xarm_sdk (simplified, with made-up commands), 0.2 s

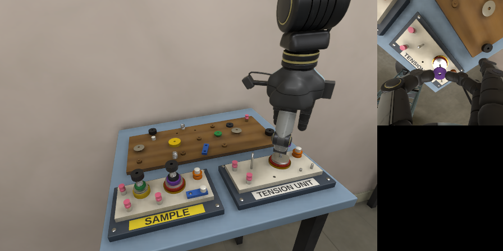R 445 -220 94, 1 -2 -100, 25 -97 3, 22, tips 0 -24 158, 30 98 175, 0 21 160, -30 96 176. Base. Camera 307 201 382, 64 -59 -50, -71 -70 -8
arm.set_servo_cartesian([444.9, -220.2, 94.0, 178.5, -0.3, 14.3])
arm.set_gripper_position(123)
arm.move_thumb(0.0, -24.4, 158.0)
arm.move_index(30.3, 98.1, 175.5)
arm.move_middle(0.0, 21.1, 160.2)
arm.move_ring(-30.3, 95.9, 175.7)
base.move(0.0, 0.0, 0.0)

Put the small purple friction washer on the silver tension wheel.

arm.set_servo_cartesian([445.7, -220.9, 90.2, 178.5, -0.3, 14.3])
arm.set_gripper_position(40)
arm.move_thumb(0.0, -20.2, 155.7)
arm.move_index(30.3, 98.0, 175.5)
arm.move_middle(0.0, 13.7, 156.9)
arm.move_ring(-30.3, 96.3, 175.7)
